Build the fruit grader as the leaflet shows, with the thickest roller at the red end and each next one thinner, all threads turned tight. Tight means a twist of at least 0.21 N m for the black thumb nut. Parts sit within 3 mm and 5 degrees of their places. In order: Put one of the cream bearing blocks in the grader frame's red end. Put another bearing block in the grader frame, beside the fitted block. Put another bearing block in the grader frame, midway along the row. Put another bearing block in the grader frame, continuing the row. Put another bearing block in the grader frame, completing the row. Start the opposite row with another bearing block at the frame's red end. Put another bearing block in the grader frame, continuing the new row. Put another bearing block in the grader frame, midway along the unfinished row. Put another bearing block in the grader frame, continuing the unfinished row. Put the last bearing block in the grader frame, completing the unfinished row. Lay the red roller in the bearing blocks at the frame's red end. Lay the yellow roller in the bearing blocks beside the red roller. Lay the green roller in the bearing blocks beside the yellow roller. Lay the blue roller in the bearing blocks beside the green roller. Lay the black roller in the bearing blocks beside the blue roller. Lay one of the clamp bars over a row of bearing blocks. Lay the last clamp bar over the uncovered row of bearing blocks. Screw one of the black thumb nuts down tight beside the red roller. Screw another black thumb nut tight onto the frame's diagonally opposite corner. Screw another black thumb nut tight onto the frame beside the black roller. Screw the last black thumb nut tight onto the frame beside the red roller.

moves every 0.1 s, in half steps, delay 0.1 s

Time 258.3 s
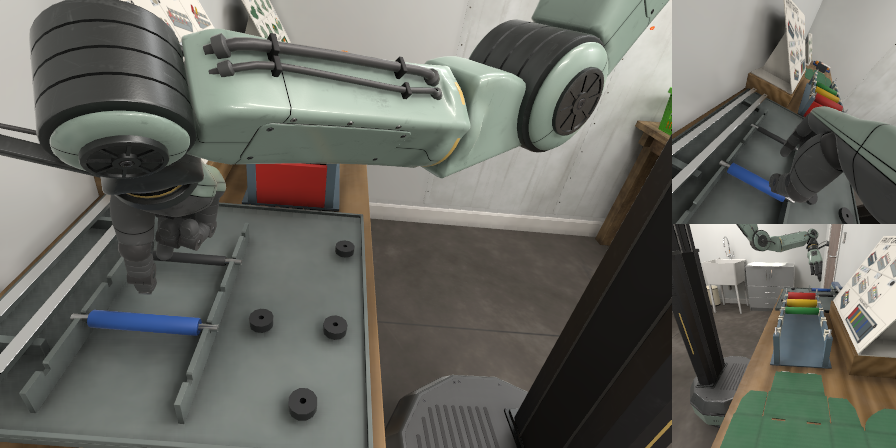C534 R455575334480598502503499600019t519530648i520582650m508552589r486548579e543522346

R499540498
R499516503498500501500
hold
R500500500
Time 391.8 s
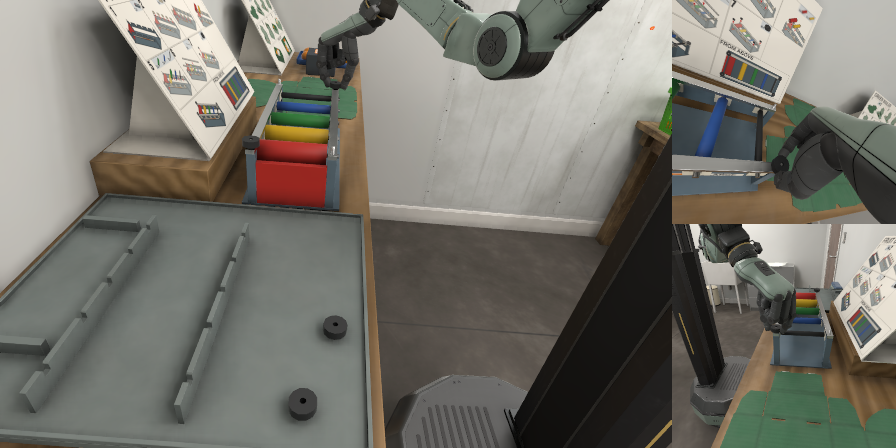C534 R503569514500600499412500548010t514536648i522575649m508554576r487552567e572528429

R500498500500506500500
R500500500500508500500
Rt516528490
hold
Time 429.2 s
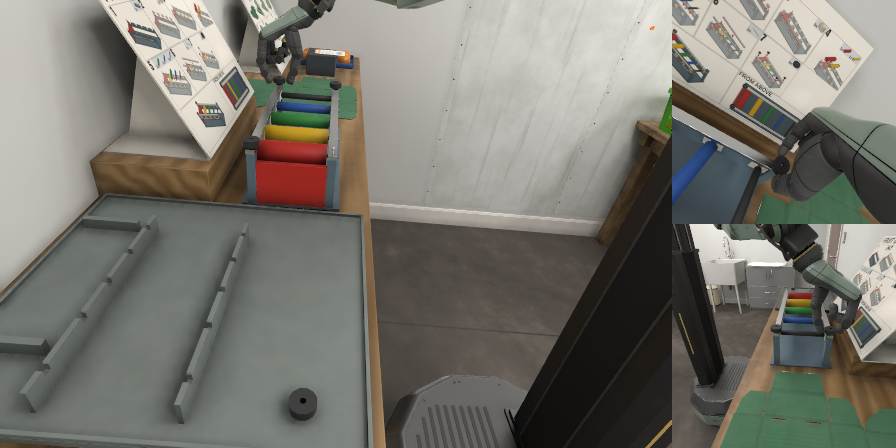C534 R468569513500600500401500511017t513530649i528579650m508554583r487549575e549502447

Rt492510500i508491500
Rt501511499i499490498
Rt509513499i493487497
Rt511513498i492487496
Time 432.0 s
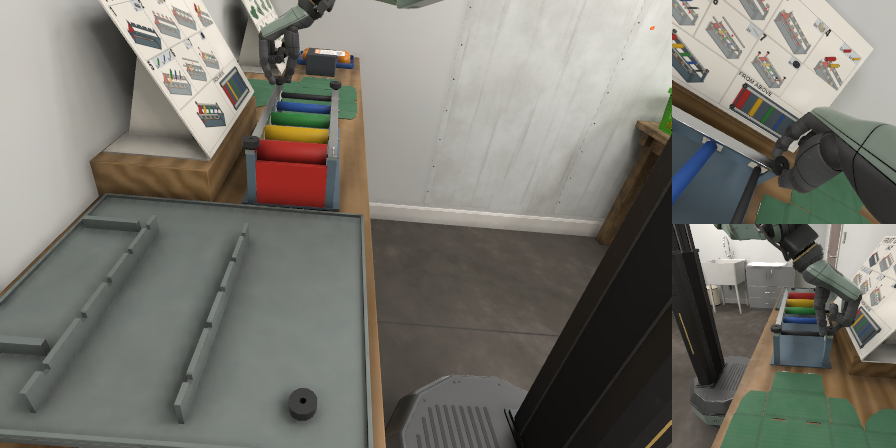C534 R468569514500600500401500511005t507537649i534570650m508554583r487549575e549502447

Rt514512496i493490495
Rt513513496i493489495
Rt512514496
Ri497487496
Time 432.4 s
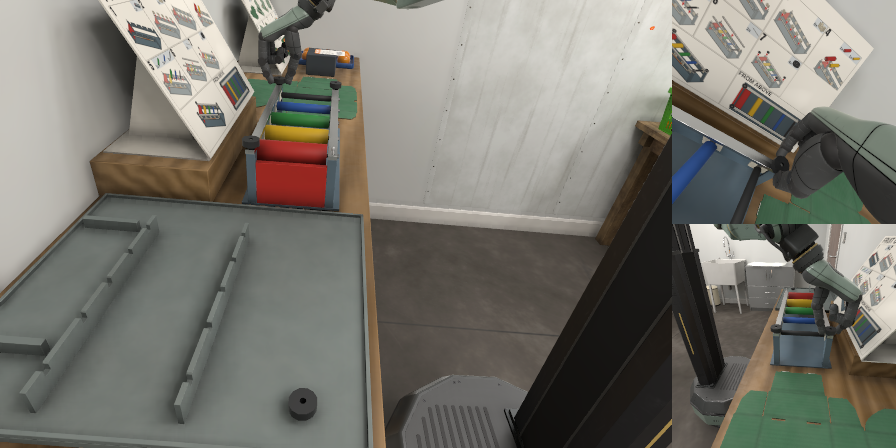C534 R468569514500600500401500511011t516534649i525574650m508554583r487549575e549502447

Rt502499499i497501500
Rt501496500i499504500
Rt500496500i500505500
Rt496498500i505503500
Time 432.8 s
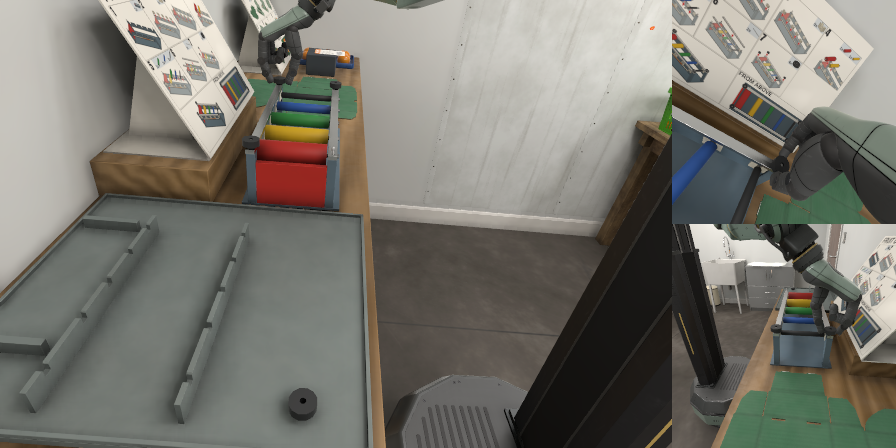C534 R468569514500600500401500511015t519531649i521578650m508554583r487549575e549502447

Rt489501500i511499500
Rt484506500i515494500
Rt485509500i513491500
R500500500t493510499i506491499
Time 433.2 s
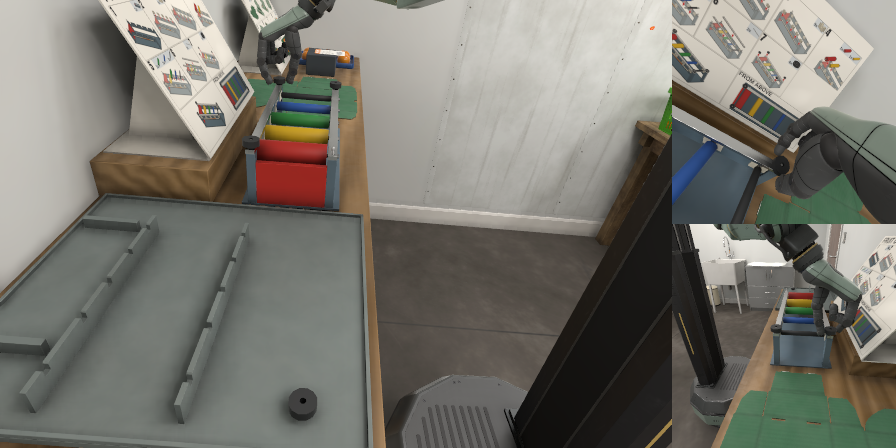C534 R468569514500600500401500511013t506533649i535576650m508554583r487549575e549502447

Rt504511499i498489498
Rt510513499i493487497
Rt512508500i493490497
Rt512507500
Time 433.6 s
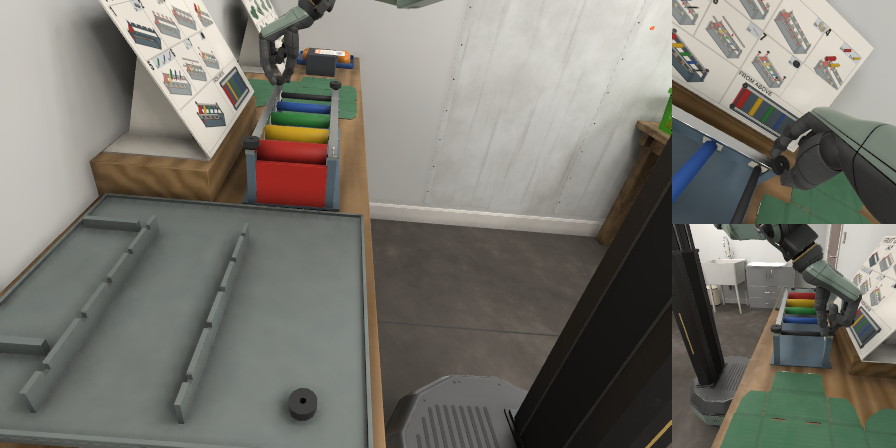C534 R468569514500600500401500511000t504541649i537567650m508554583r487549575e549502447

Rt512508499i494492496
Rt513508498i494492496
Rt513509497i493491495
Rt514510497i493491496
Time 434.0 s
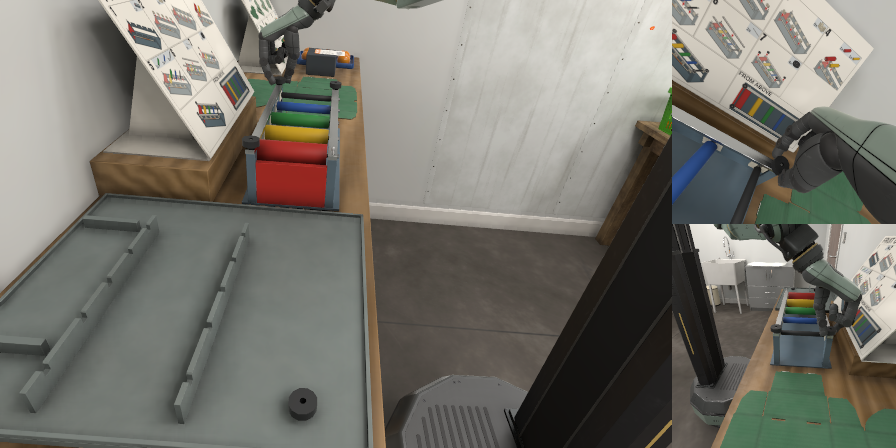C534 R468569514500600500401500511005t507538649i533571650m508554583r487549575e549502447

Rt514511497i493490496
Rt513512497i494489496
Rt512514496i496488496
Rt505500499i496501499
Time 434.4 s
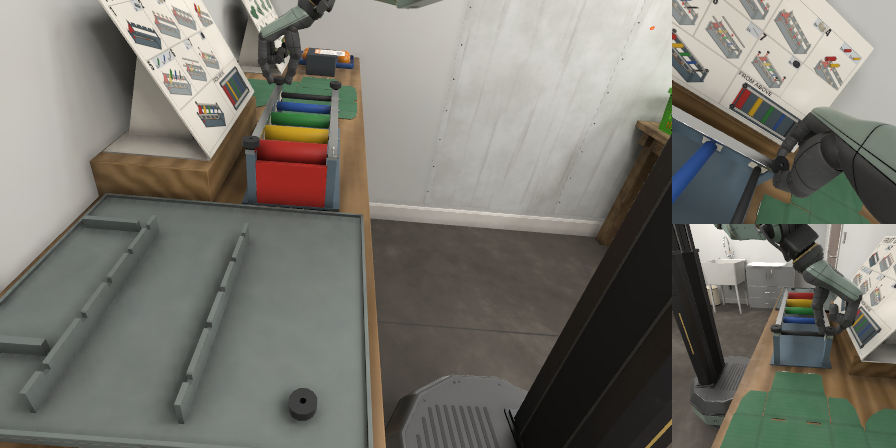C534 R468569514500600500401500511011t516534649i524575650m508554583r487549575e549502447

Rt503498499i498503499
Rt501496500i499504500
Rt498497500i502503500
Rt492499500i509500500
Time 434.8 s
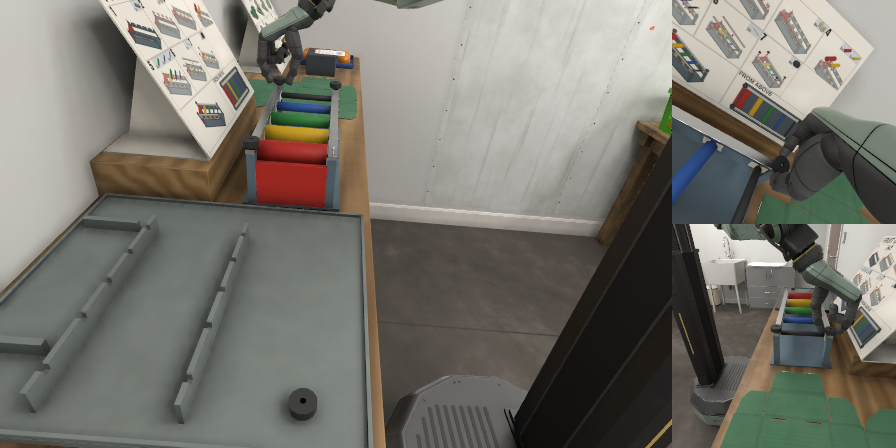C534 R468569514500600500401500511017t519531649i521579650m508554583r487549575e549502447

Rt485504500i514496500
Rt484509500i515492500
Rt490510500i509491500
Rt500511500i501490499
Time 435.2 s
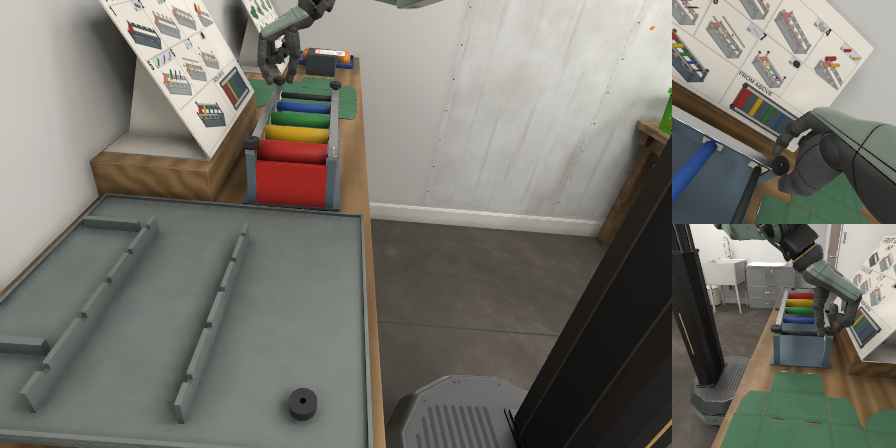C534 R468569514500600500401500511010t503535649i538574650m508554583r487549575e549502447

Rt508512499i494488497
Rt511513498i492487496
Rt512508499i494490497
Rt512507499i494491497
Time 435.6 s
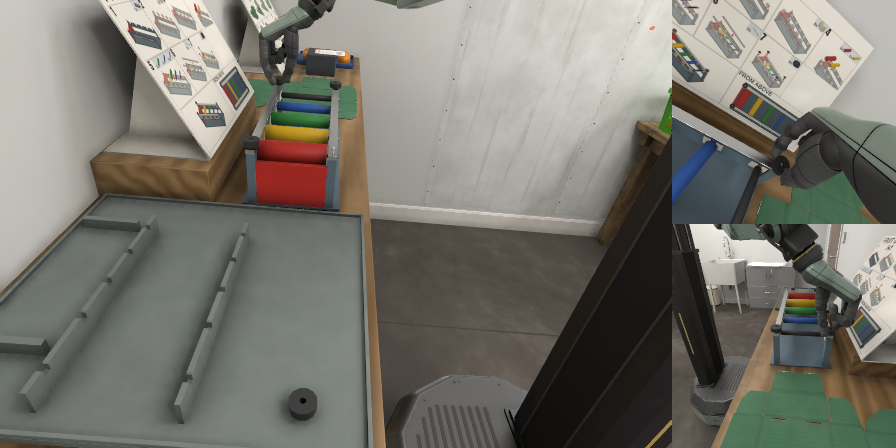C534 R468569514500600500401500512001t504541649i536568650m508554583r487549575e549502447

Rt513508499i494491496
Rt514508498i493491496
R502500499t514510497i493491495
Rt515511496i493490495
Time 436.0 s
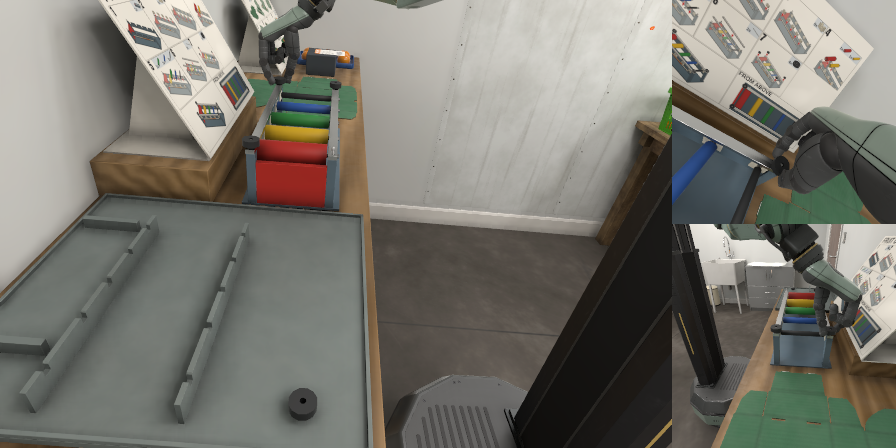C534 R468569514500600500401500511006t507537649i532571650m508554583r487549575e549502447

Rt514512496i493489495
Rt514513497
Rt511515496i497486496
Rt504500500i498501500
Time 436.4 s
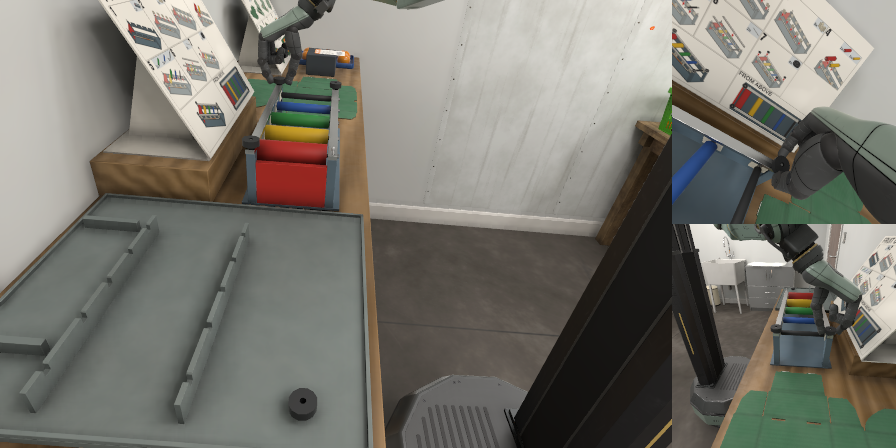C534 R468569514500600500401500511013t518533649i523576650m508554583r487549575e549502447

Rt500496500i499504500
Ri501503500
Rt494498500i506501500
Rt487502500i512497500
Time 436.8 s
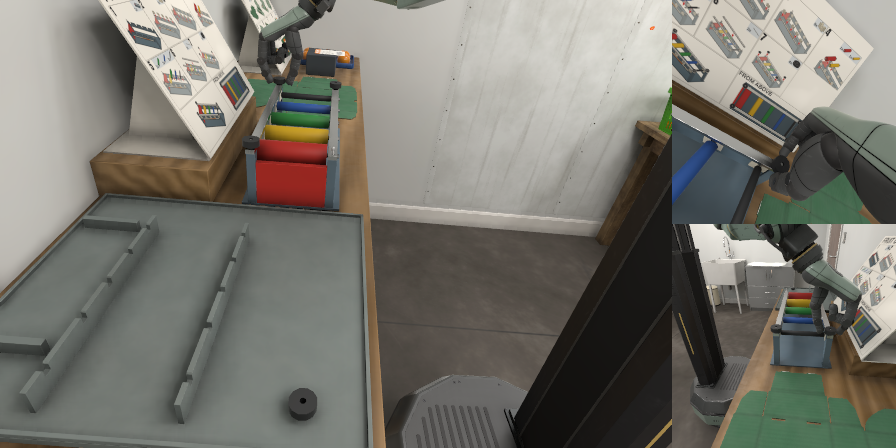C534 R468569514500600500401500511018t519530649i522579650m508554583r487549575e549502447

Rt483507500i515493500
Rt486509499i512492499
Rt495510499i504491499
Rt505512499i496489498
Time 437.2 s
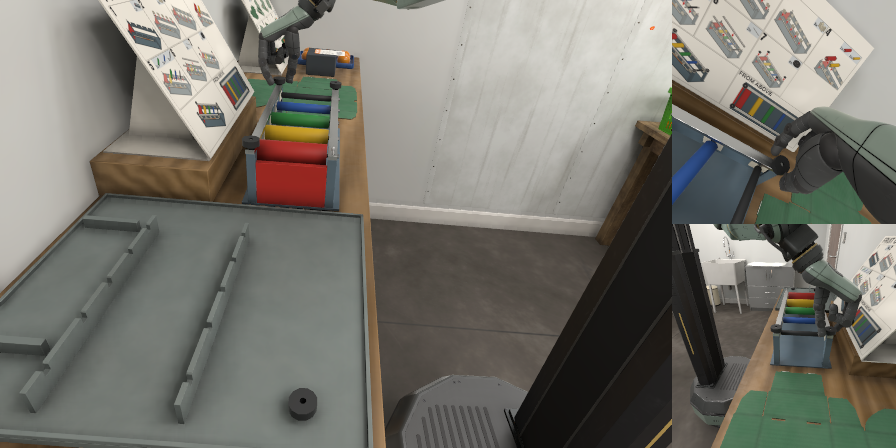C534 R468569514500600500401500511007t501537649i539572650m508554583r487549575e549502447

Rt511513499i492487497
Rt513508500
Ri495491497
Rt513508499i495491496
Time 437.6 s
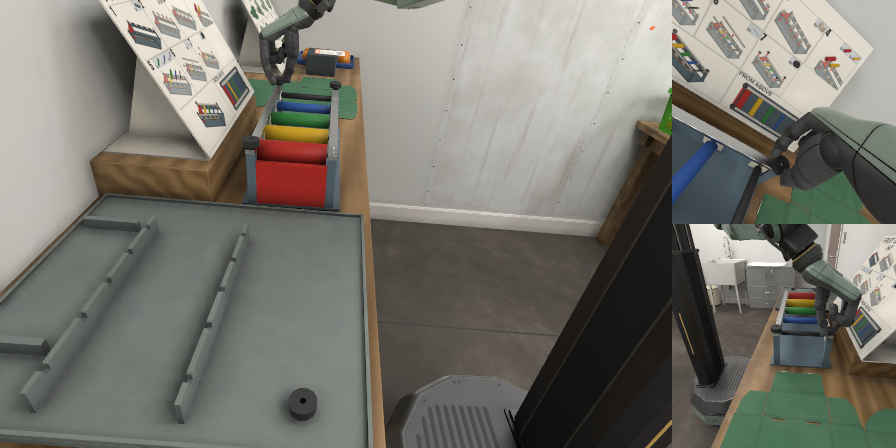C534 R468569514500600500401500511002t505540649i535568650m508554583r487549575e549502447

Rt512509498i493491496
Rt513509497i493491495
Rt513510496i492490495
Rt514511496i494489495
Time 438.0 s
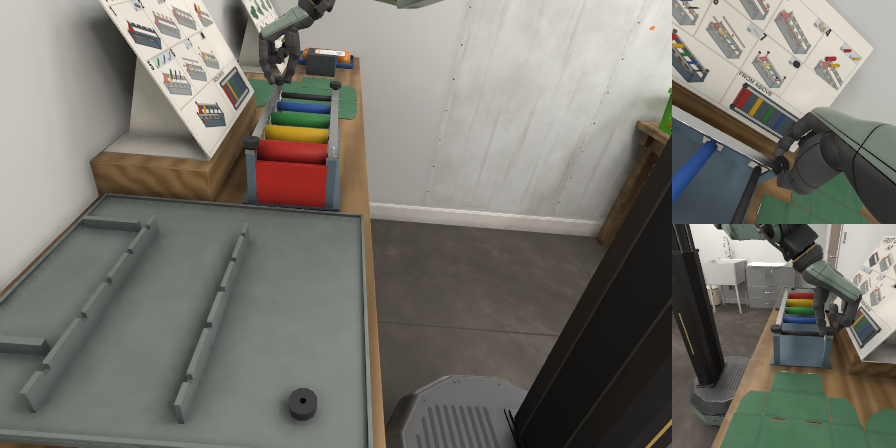C534 R468569514500600500401500511007t509537649i531572650m508554583r487549575e549502447

Rt513512497i494488496
Rt512514497i496488496
Rt506499500i496501500
Rt504497500i499504500
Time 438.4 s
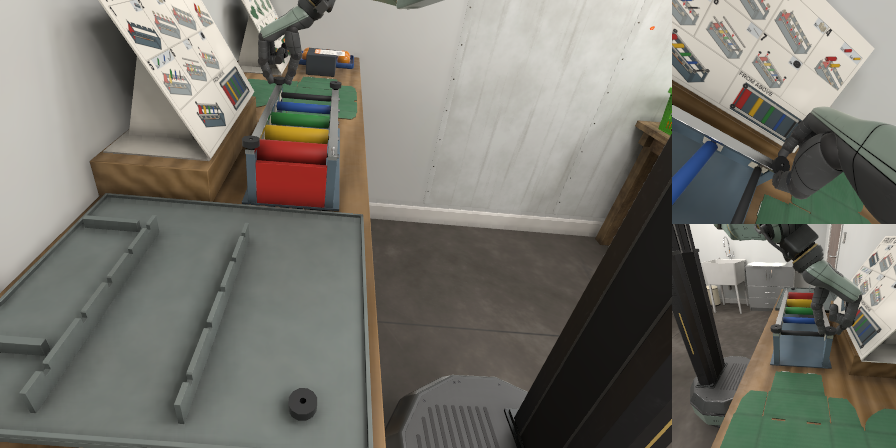C534 R468569513500600500401500511011t516534649i522575650m508554583r487549575e549502447

Rt504495500i500505500
Rt498497500i503503500
Rt490500500i509500500
Rt484505500i514495500
